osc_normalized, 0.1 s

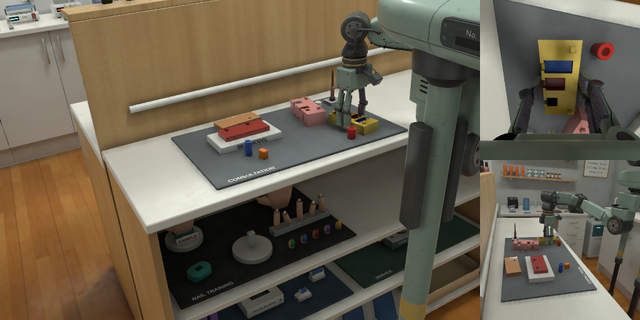R 643 -29 33, 0 0 -100, -32 95 0, 56. Base. Camera -405 555 525, 87 -21 -45, -28 -96 -8

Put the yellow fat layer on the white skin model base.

[0.001, -0.001, 0.018, 0.000, 0.000, 0.000, 0.20, 0.000, 0.000, 0.000]
